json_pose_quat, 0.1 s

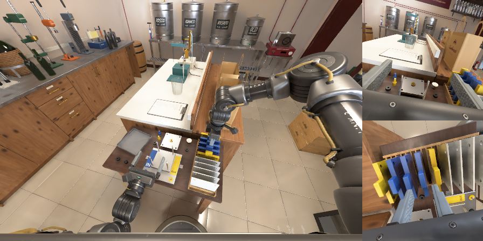R 522 -171 1054, 0 0 -100, -97 26 0, 34. L 409 144 1077, 96 -26 0, -26 -96 0, 110. Base. Head 0 46. Camera 130 0 1616, 70 0 -72, 0 -100 0
{"right": {"position": [0.522, -0.171, 1.054], "rotation": [0.001, 0.608, -0.794, 0.000], "gripper": 0.034}, "left": {"position": [0.409, 0.144, 1.077], "rotation": [0.094, 0.699, -0.094, 0.702], "gripper": 0.110}, "base": [0.000, 0.000, 0.000], "head": [0.001, 0.800]}

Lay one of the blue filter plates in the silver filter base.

{"right": {"position": [0.524, -0.171, 1.021]}, "left": {"position": [0.410, 0.144, 1.077]}, "head": [0.000, 0.800]}
